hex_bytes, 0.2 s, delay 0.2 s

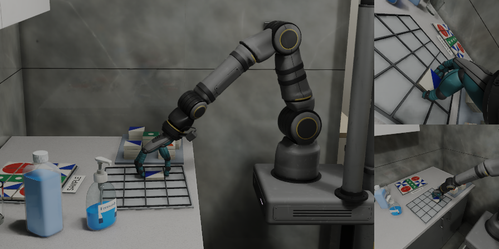R -86 559 1468, 0 100 0, -100 0 -10, 53, tips 14 6 105, 18 71 105, 3 71 105. Base. Camera 1490, 0 27 96, 100 -1 0

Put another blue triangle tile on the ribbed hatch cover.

7EE80779D800800800435800800800800800800800800800800800800
